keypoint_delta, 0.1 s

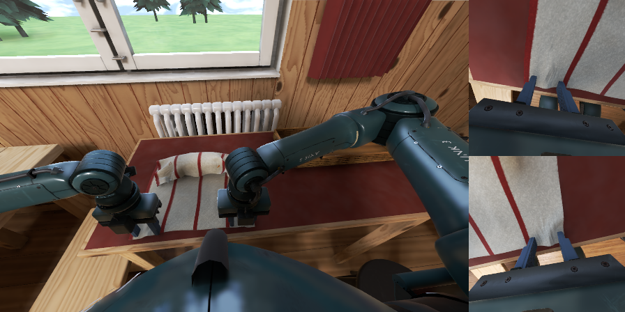R 20 413 180, 0 100 1, 100 0 7, 42. L -224 412 155, 1 100 -8, 100 0 8, 41. Base. Head -6 44. Camera 426, 0 69 72, 100 0 0

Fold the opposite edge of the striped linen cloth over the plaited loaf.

R492503499509501501495499500 L507503501492500498507500499 B500500500
